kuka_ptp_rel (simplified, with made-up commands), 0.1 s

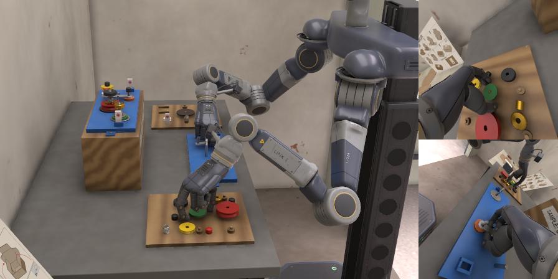R joints 38 48 -59 97 77 -88 -48, 438 -62 1, 4 7 -100, 0 100 7, 4, tips 18 33 106, 19 58 108, 6 45 63, -10 43 56, -22 41 51. L joints 59 45 -54 104 21 -95 32, 508 351 15, 0 0 -100, -91 -42 0, 53, tips 15 -13 124, 24 -81 125, 6 -81 125, -10 -40 67, -21 -39 60. Torso joints 491. Base. Camera 587 1461 693, -9 -91 -40, -100 9 2

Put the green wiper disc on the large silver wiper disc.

R: PTP_REL {A1 0.03, A2 0.05, A3 0.05, A4 0.09, A5 0.07, A6 -0.09, A7 0.09}
R: GRIP(0.0)
R: SET_thumb({thumb_x 0.7, thumb_y -3.0, thumb_z 1.1})
R: SET_index({index_x -0.7, index_y 4.9, index_z 2.1})
L: GRIP(46.0)
L: SET_thumb({thumb_x -0.2, thumb_y -4.7, thumb_z 0.0})
L: SET_index({index_x 0.3, index_y 5.4, index_z -0.2})
L: SET_middle({middle_x 0.0, middle_y 4.4, middle_z -0.1})
